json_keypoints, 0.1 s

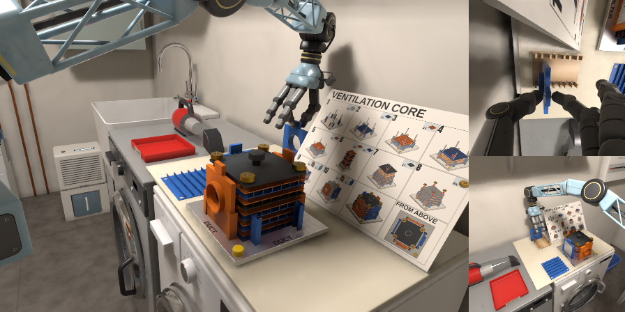R 945 -60 165, -9 5 -99, -94 32 10, 15, tips 0 -19 175, 30 99 175, 0 19 177, -30 99 175. Base. Camera 92 -519 402, 71 60 -36, 65 -76 3
{"arm": {"points": [956.2, -65.5, 284.5, 961.6, -65.3, 163.4, 928.4, -54.0, 167.0], "thumb": [0.0, -19.4, 174.6], "index": [30.3, 99.3, 174.9], "middle": [0.0, 19.1, 177.1], "ring": [-30.3, 99.3, 174.9]}, "base": [0.0, 0.0, 0.000]}

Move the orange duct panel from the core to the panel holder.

{"arm": {"points": [956.4, -65.5, 290.8, 962.4, -65.5, 169.6, 928.0, -53.7, 173.4], "thumb": [0.0, -20.9, 175.6], "index": [30.3, 114.5, 165.1], "middle": [0.0, 19.9, 177.1], "ring": [-30.3, 114.9, 165.1]}, "base": [0.1, 0.0, 0.000]}
